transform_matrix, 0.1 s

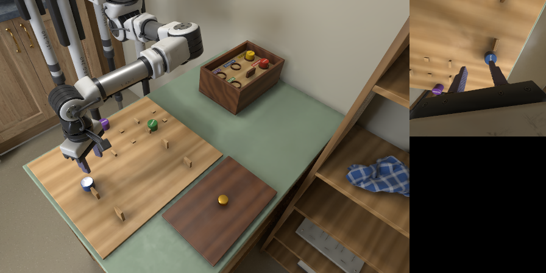R 549 -420 102, 0 1 -100, 34 -94 -1, 50. Base. Camera 1053 -613 770, -37 54 -76, 78 62 7
matrix: 0.942 0.336 -0.001 0.549 0.336 -0.942 0.010 -0.420 0.002 -0.009 -1.000 0.102; gripper: 0.050
base: 0.000 0.000 0.000

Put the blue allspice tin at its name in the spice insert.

matrix: 0.942 0.334 0.004 0.550 0.334 -0.942 0.000 -0.452 0.003 0.002 -1.000 0.087
